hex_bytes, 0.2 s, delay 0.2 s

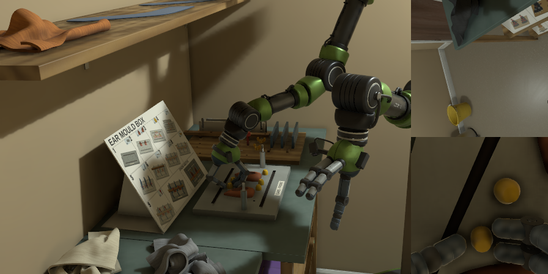R 42 668 1498, 6 100 1, 96 -7 26, 21, tips 0 -20 129, 12 19 131, -12 19 131. L 203 457 907, -52 69 -50, 49 72 48, 126, tips 0 75 145, 12 -74 147, -12 -74 147. Base. Camera 690, -2 31 95, 100 5 0

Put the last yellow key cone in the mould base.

8628175F98027FF820D2D80080C805800800800800800800800800800800800800000800800800800800800800800800800800800
